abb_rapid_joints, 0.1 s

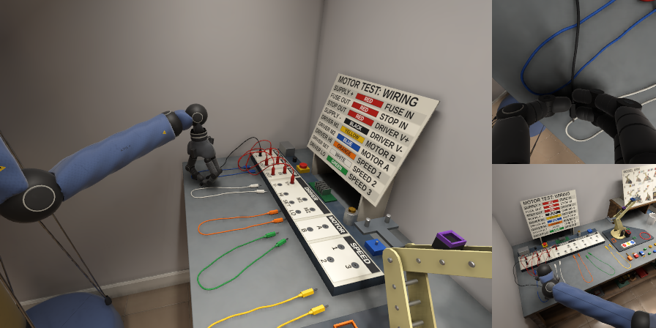R joints 19 2 -37 86 43 -104 43, 720 2 10, 2 -5 -100, 65 -76 5, 3, tips 0 -16 158, 15 6 160, -15 13 160. Torso joints 933. Base. Camera 543 -840 538, 34 81 -47, 92 -39 0
MoveAbsJ [18.8,1.7,-37.3,85.8,42.6,-103.9,43.1], vmax, fine, tool0;
g_MoveTo 3.3;
Set_thumb [0.0,-16.0,157.8];
Set_index [15.2,6.4,160.0];
Set_middle [-15.2,13.4,159.7];
Set_torso [933.1];
Set_base [0.0,0.0,0.0];

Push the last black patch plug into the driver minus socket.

MoveAbsJ [23.2,7.4,-48.3,88.3,44.3,-104.2,52.4], vmax, fine, tool0;
g_MoveTo 0.0;
Set_thumb [0.0,-13.0,156.8];
Set_index [15.2,3.3,159.0];
Set_middle [-15.2,11.5,158.8];
